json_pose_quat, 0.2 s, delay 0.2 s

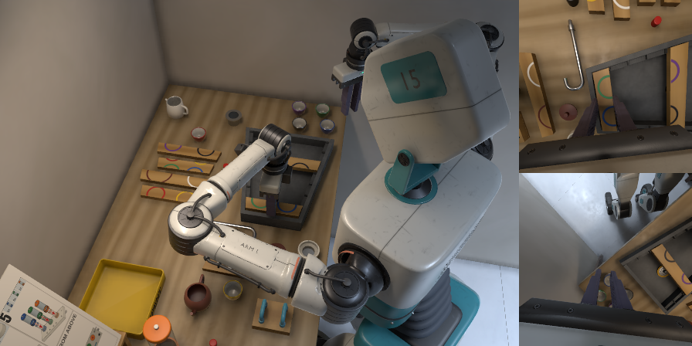R 410 -320 138, 0 0 -100, 33 94 0, 21. L 386 45 55, 0 0 -100, 52 -85 0, 35. Base. Camera -119 640 1159, 43 -46 -78, -74 -67 -1
{"right": {"position": [0.410, -0.320, 0.138], "rotation": [0.002, 0.167, 0.986, -0.001], "gripper": 0.021}, "left": {"position": [0.386, 0.045, 0.055], "rotation": [0.001, 0.963, 0.271, 0.002], "gripper": 0.035}, "base": [0.000, 0.000, 0.000]}

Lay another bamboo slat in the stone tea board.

{"right": {"position": [0.410, -0.320, 0.139]}, "left": {"position": [0.386, 0.045, 0.056], "rotation": [-0.002, 0.963, 0.271, 0.001], "gripper": 0.050}}
